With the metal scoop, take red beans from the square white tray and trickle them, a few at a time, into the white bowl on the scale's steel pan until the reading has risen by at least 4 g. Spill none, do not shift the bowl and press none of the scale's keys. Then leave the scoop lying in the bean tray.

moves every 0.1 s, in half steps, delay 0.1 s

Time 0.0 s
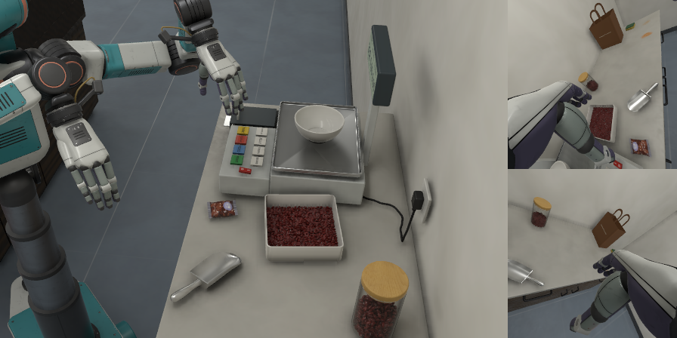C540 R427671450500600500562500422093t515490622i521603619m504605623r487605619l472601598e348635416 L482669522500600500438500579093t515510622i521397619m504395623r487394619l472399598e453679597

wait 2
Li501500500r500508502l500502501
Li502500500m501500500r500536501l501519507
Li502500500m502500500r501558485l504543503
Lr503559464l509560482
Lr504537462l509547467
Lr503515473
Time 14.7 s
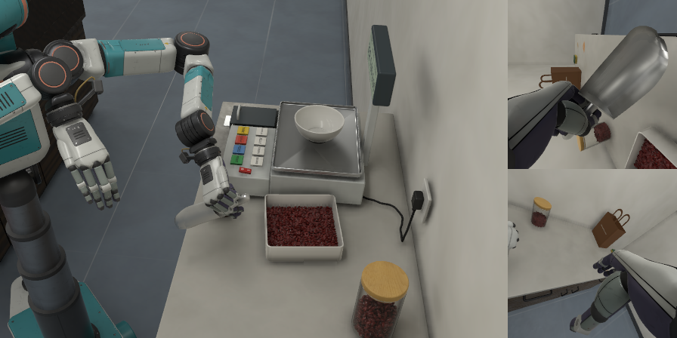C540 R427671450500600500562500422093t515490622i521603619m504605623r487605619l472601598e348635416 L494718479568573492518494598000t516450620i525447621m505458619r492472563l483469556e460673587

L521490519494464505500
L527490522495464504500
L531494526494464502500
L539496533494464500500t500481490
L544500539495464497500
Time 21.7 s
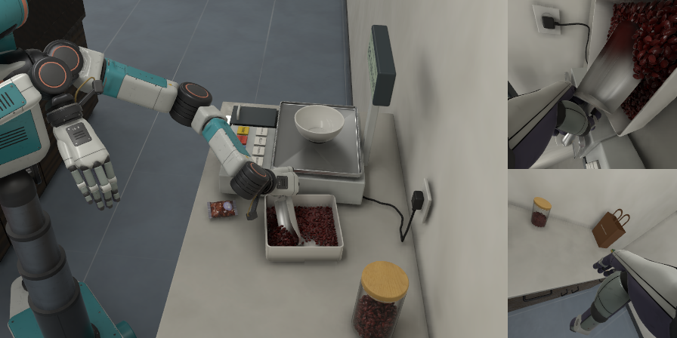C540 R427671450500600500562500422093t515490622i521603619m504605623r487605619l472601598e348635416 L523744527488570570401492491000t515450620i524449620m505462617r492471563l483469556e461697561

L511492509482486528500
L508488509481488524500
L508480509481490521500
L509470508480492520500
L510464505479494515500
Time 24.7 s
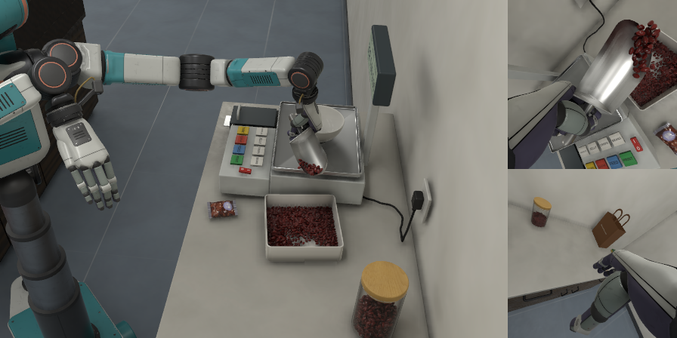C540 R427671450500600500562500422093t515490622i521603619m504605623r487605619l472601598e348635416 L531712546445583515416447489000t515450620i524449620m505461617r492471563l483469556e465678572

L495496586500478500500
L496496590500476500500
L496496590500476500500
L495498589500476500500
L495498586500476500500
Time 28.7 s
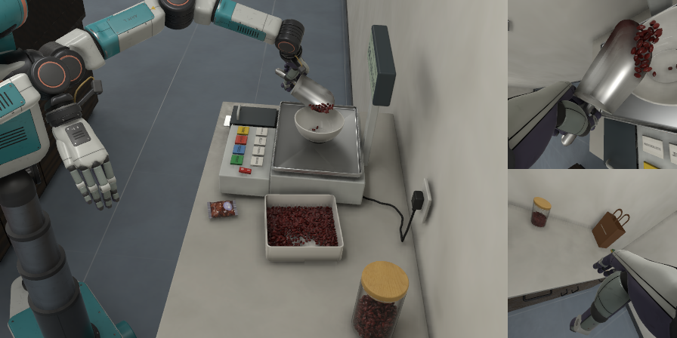C540 R427671450500600500562500422093t515490622i521603619m504605623r487605619l472601598e348635417 L531714610460591511426475438000t515450620i524449620m505462617r492471563l483469556e451642599

L506494510503500495500
L501498502
L491500489502500496500
L497498497503502495500
L508496509
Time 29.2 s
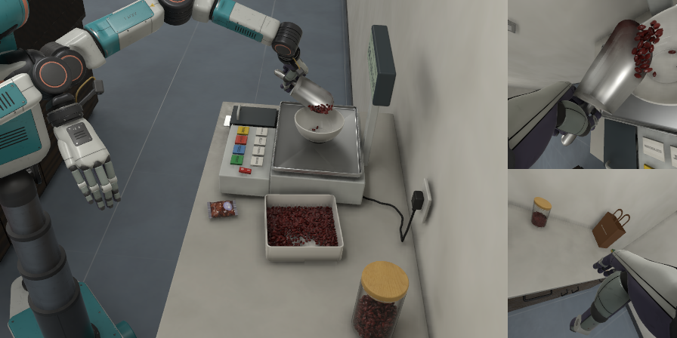C540 R427671450500600500562500422093t515490622i521603619m504605623r487605619l472601598e348635416 L530713610463592514425479437000t515450620i524449620m505462617r492471563l483469556e450640600

L501498502503500497500
L489500491503500497500
L496498498502500496500
L509496511503500495500
L505500506
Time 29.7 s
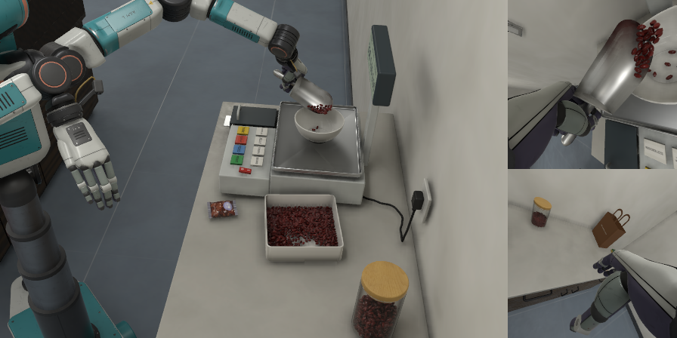C540 R427671450500600500562500422093t515490622i521603619m504605623r487605619l472601598e348635416 L530713610466592517424483437000t515450620i524449620m505462617r492471563l483469556e450638600

L496500495503500497500
hold
hold
hold
hold
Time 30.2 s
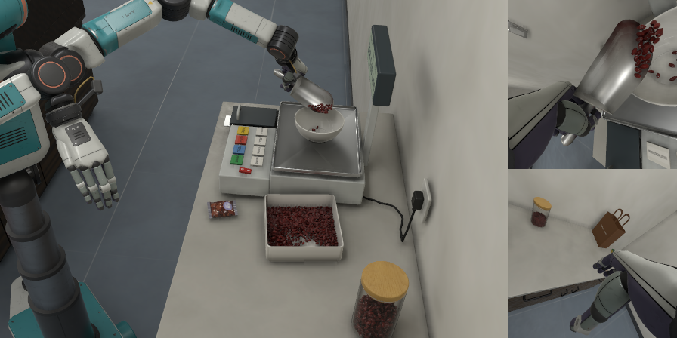C540 R427671449500600500562500422093t515490622i521603619m504605623r487605619l472601598e348635416 L530713610467593519424486437000t515450620i524449620m505462617r492471563l483469556e450638600

hold
hold
L496496495500502497500
L496494493502502496500
L503494500503502495500
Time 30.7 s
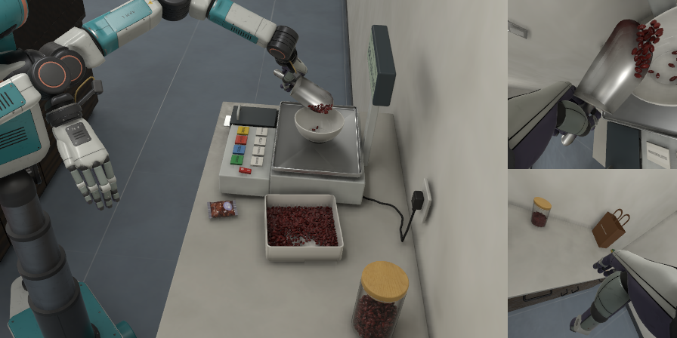C540 R427671450500600500562500422093t515490622i521603619m504605623r487605619l472601598e348635416 L530713610468593519423487437000t515450620i524449620m505462617r492471563l483469556e449637600

L508496509
L498498501503500497500e502492496
L488498489505500496500e496478495
L492496491
L501496502502500496500
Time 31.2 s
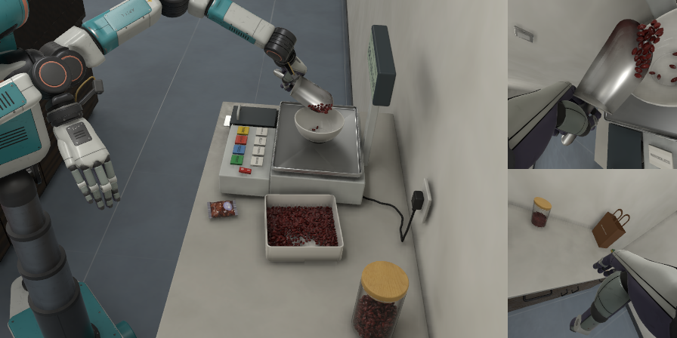C540 R427671450500600500562500422093t515490622i521603619m504605623r487605619l472601598e348635416 L530713610471593523422491437000t515450620i524449620m505462617r492471563l483469556e449634599

L505500506
hold
hold
hold
hold
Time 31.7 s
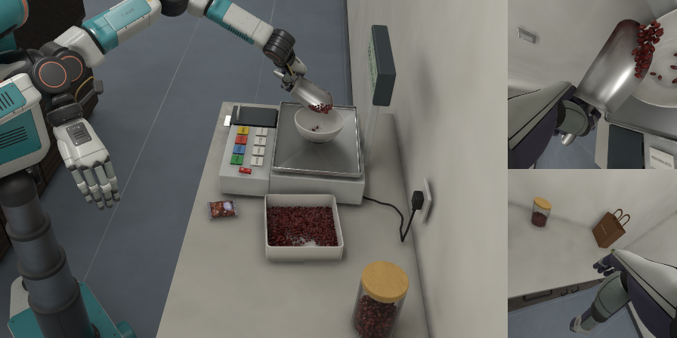C540 R427671450500600500562500422093t515490622i521603619m504605623r487605619l472601598e348635416 L531713610473593524422493437000t515450620i524449620m505462617r492471563l483469556e449634599

Lt506481490
hold
L496496498502500499500
L497496500503502497500
L505498506
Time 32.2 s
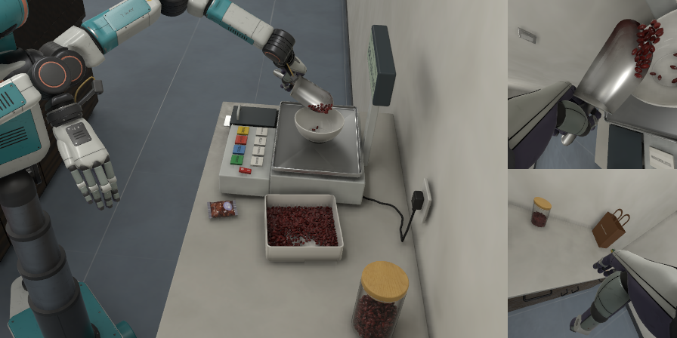C540 R427671450500600500562500422093t515490622i521603619m504605623r487605619l472601598e348635416 L530713610473593524422494437000t515450620i524449620m505462617r492471563l483469556e449634599

L508500509502500499500
L497500497502500496500
L488498489502500496500
L498496501503500497500
L509498511
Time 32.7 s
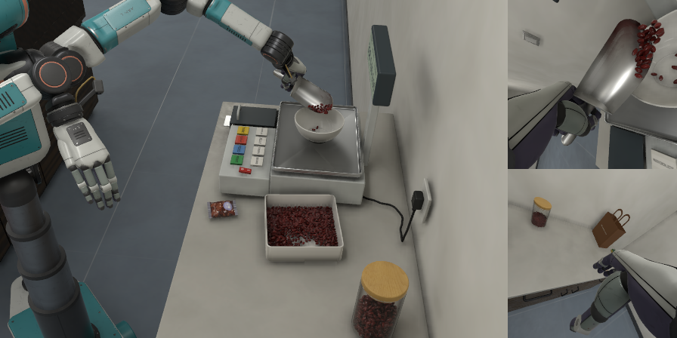C540 R427671450500600500562500422093t515490622i521603619m504605623r487605619l472601598e348635416 L530713610475593527422497438000t515450620i524449620m505462617r492471563l483469556e448633599

L505500503500500497500
L496498495
L492496494
L496498498502500499500
hold
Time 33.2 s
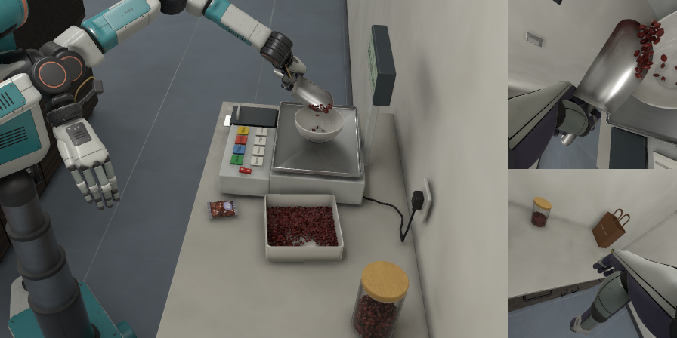C540 R427671450500600500562500422093t515490622i521603619m504605623r487605619l472601598e348635416 L531712610477593528422499438000t515450620i524449620m505462617r492471563l483469556e448633599

L500500500
hold
hold
hold
hold
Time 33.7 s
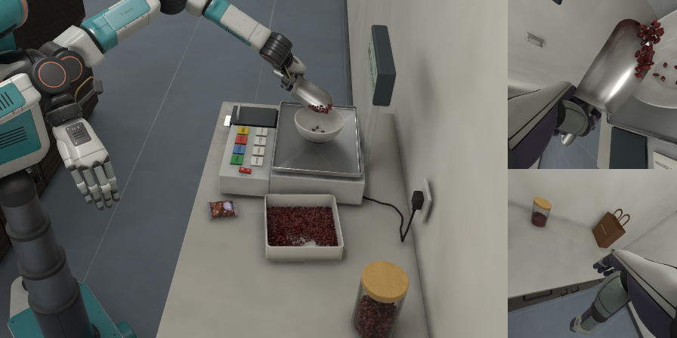C540 R427671450500600500562500422093t515490622i521603619m504605623r487605619l472601598e348635416 L531713610477593529422500438000t515450620i524449620m505462617r492471563l483469556e448633599

hold
hold
L498498501496500501500
L501498502493500504500
L501498502488500508500
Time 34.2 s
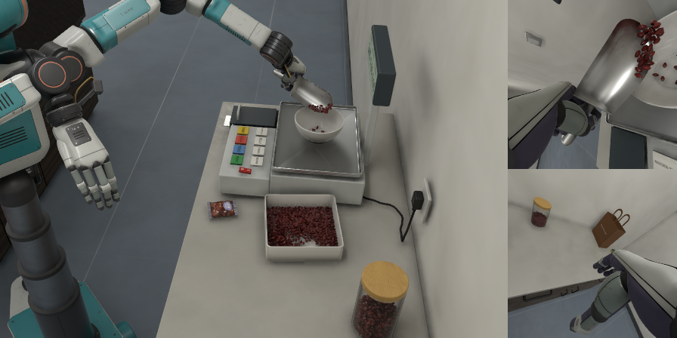C540 R427671450500600500562500422093t515490622i521603619m504605623r487605619l472601598e348635416 L531713610476593527422498438000t515450620i524449620m505462617r492471563l483469556e448633599

L501498504484500512500
L502498506478498514500
L501500504472496516500
L500500503470498518500
L499500498472498519500
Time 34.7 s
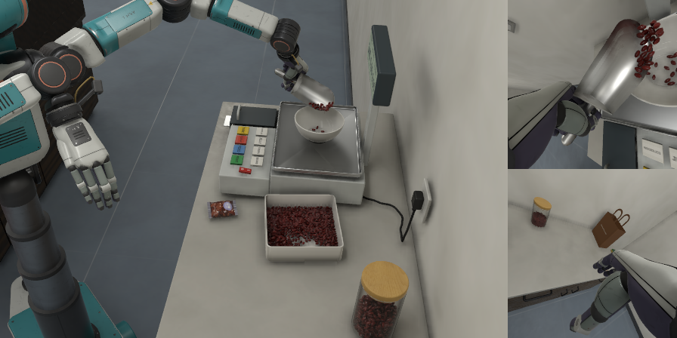C540 R427671450500600500562500422093t515490622i521603619m504605623r487605619l472601598e348635416 L531713611463593507425475440000t515450620i524449620m505462617r492471563l483469556e450639600

L498500486473498518500
L495502470476498515500
L489500451481500511500
L485498434485500507500
L484496417491498505500
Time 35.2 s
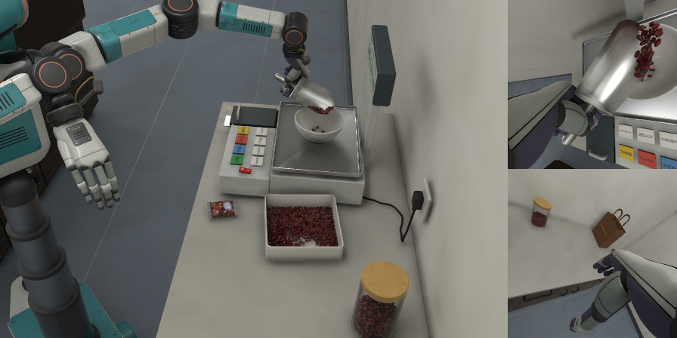C540 R427671450500600500562500422093t515490622i521603619m504605623r487605619l472601598e348635416 L529713601450585487431451447000t515450620i524449620m505462617r492471563l483469556e453650599

L484496405493498504500
L483498401494500502500
L482498399494500502500
L480498401494498502500
L482498399491498502500
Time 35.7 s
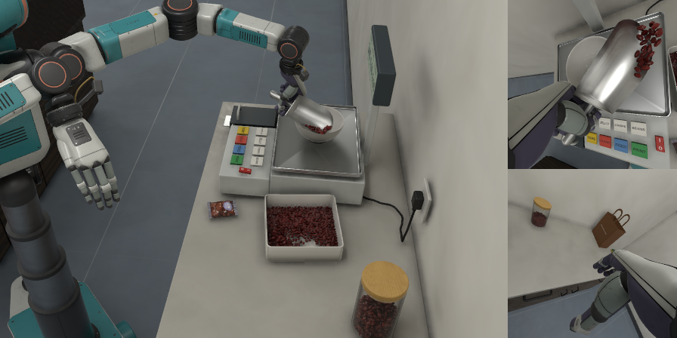C540 R427671450500600500562500422093t515490622i521603619m504605623r487605619l472601598e348635416 L524713574447583481433446450000t515450620i524449620m505462617r492471563l483469556e454651598

L483500401493500504500
L483502404494500502500
L484508408495498504500
L487516411498498504500
L488530415500500506500
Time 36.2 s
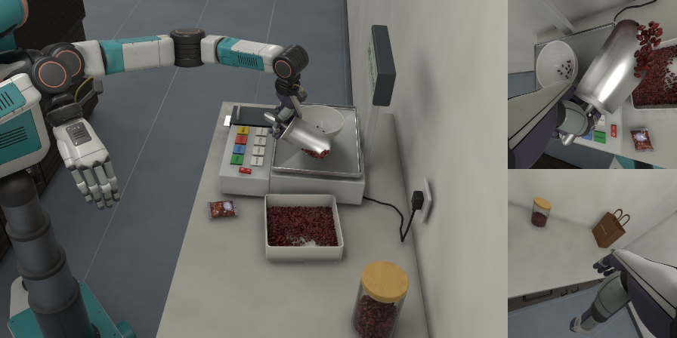C540 R427671450500600500562500422093t515490622i521603619m504605623r487605619l472601598e348635416 L519714547445580477435441451000t515450620i524449620m505462617r492471563l483469556e458670591

L489542425504500507500e518540445
L489554433507498508500e517526446
L492560438507498508500e514528443
R498498501 L493562440509498508500
R500500497 L494560441511500506500
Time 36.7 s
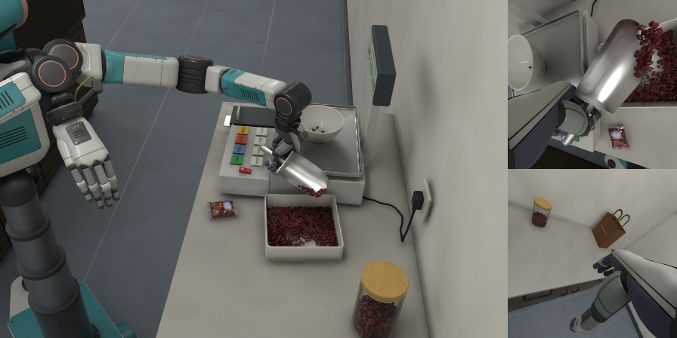C540 R427671450500600500562500422093t515490622i521603619m504605623r487605619l472601598e348635416 L516728528439577480441439447000t515450620i524449620m505462617r492471563l483469556e463682575

L497552450512502505500
L497546463517502501500
L499536477521502497500
L502530487525504495500
L506524495526506493500
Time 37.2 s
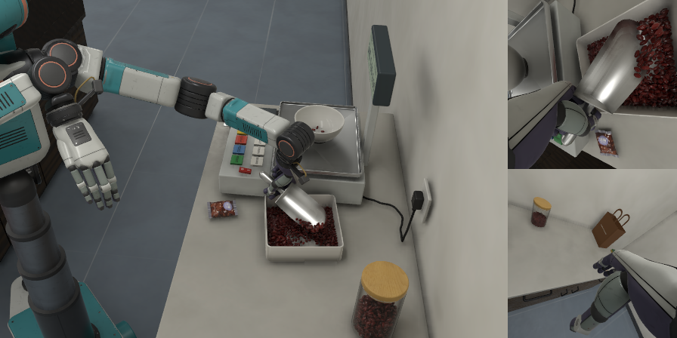C540 R427671450500600500562500422093t515490622i521603619m504605623r487605619l472601598e348635416 L516741517437577495441447438000t515450620i524449620m505462617r492471563l483469556e465689556

L504518499528506492500
L506518498526506491500
L508520493521506490500
R500500500 L514520488516504491500
L517522486511502491500
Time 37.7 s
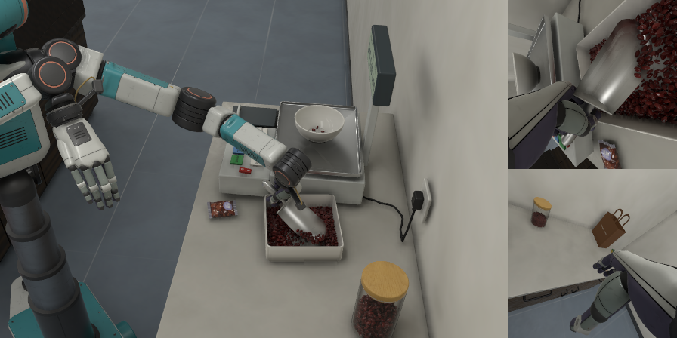C540 R427671450500600500562500422093t515490622i521603619m504605623r487605619l472601598e348635416 L518748517443580516435467432000t515450620i524449620m505462617r492471563l483469556e465690545

L517524483502502490500
L515526484495502488500
R498498501 L512526487490500488500
L509526492488500489500
L505522496490500488500t507480490
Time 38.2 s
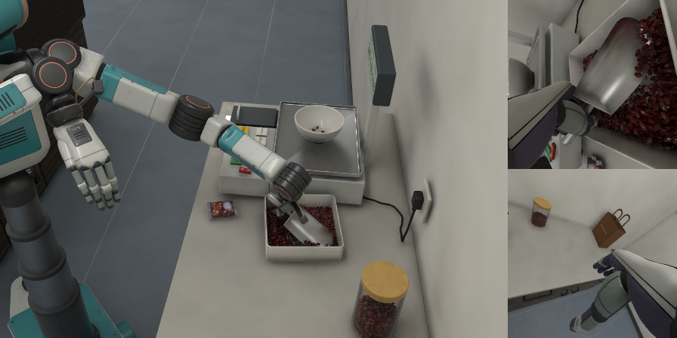C540 R427671449500600500562500422093t515490622i521603619m504605623r487605619l472601598e348635416 L523755512450585515431472433000t515450620i523450620m505462617r492471563l483469556e464692537

L502518499491500489500
L502512499493500492500
L502508499496500495500t507480489
hold
L498498501497500500500
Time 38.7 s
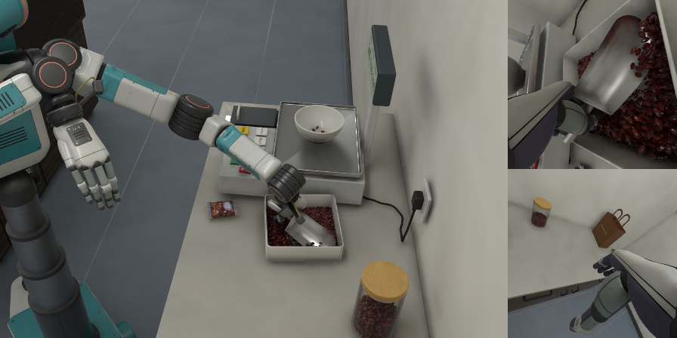C540 R427671449500600500562500422093t515490622i521603619m504605623r487605619l472601598e348635417 L523760512457589510429473435000t515450620i524449620m505462617r492471563l483469556e463695542

hold
hold
hold
L499498498t505486493i495516493m499504498
Lt501496498i499505498m500501499
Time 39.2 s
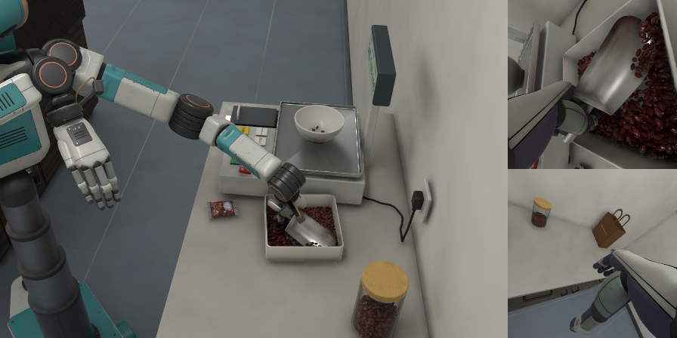C540 R427671450500600500562500422093t515490622i521603619m504605623r487605619l472601598e348635416 L523759512456590509429472435000t515450620i524449620m505462617r492471563l483469556e463695543

Lt500501500i499500500m500499500
Li499499500
Lt499501500m500498500
Lt499502500i499501499
Lt499505501i499500500m500496501
